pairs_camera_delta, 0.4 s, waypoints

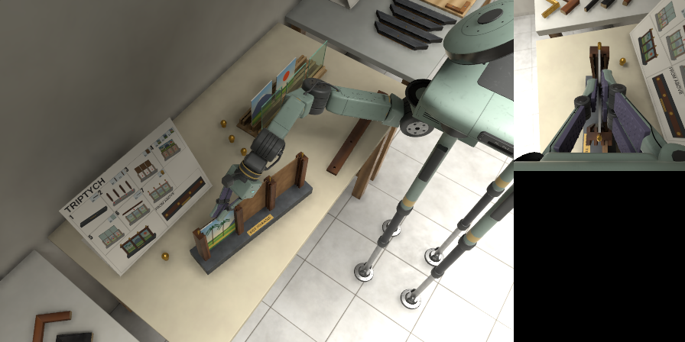R -103 120 1260, -53 76 37, -65 -65 40, 5. Base. Camera 1360, 0 -53 -85

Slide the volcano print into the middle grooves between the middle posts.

position x=+0 y=-2 z=-2 grip=+8 | base forward=+0 left=+0 turn_left=+0.0
